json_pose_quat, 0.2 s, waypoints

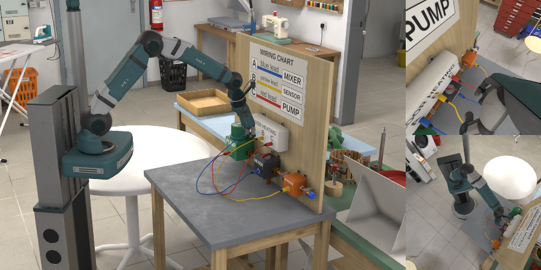R 581 312 1094, -7 64 -76, 48 -65 -59, 26, tips 16 18 106, 16 75 107, 6 44 74. Base. Camera 737 -1739 1857, -15 92 -36, 99 16 -1
{"arm": {"position": [0.581, 0.312, 1.094], "rotation": [0.340, -0.906, -0.244, -0.055], "gripper": 0.026, "thumb": [0.016, 0.018, 0.106], "index": [0.016, 0.075, 0.107], "middle": [0.006, 0.044, 0.074]}, "base": [0.000, 0.000, 0.000]}

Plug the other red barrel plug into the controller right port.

{"arm": {"position": [0.548, 0.325, 1.102], "rotation": [0.332, -0.906, -0.262, -0.014]}}
